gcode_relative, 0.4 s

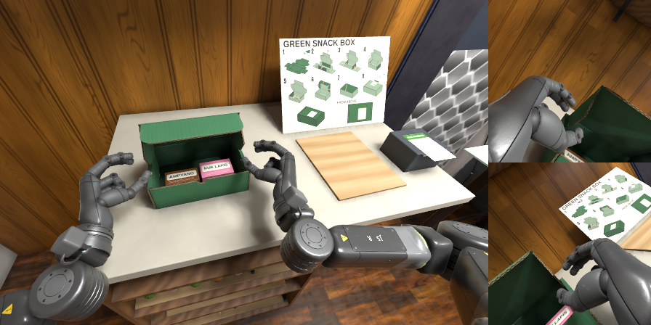R 509 -144 122, 83 55 -13, 56 -79 24, 30, tips 15 24 125, 24 70 125, 6 69 125, -10 41 65, -22 39 59. L 516 106 122, 72 -69 -11, -68 -66 -32, 36, tips 15 -22 124, 23 -73 125, 6 -72 126, -10 -40 66, -21 -39 58. Base. Head -14 34. Camera 162 -22 446, 69 -20 -69, -24 -97 4

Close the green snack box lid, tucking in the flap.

T1 G91 G1 X18.5 Y-6.5 Z-4.3 A-8.5 B9.9 C8.7 S29.9
T1 M100 (index) -0.2 -1.5 -0.1
T1 M100 (ring) 0.0 -1.0 0.5
T2 G91 G1 X-0.7 Y20.6 Z17.6 A7.7 B3.5 C-12.4 S35.9
